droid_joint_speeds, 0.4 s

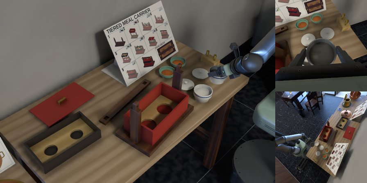R joints -29 4 42 132 120 -59 124, 314 277 928, 69 -19 -70, -26 -97 0, 88. Torso joints 384. Base. Camera -254 1359 1849, 53 -52 -67, -69 -72 1

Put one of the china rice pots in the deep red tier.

[-0.16, 0.22, 0.11, -0.45, -0.13, -0.06, -0.39, 0.29, 0.000, 0.000, 0.000, 0.000]
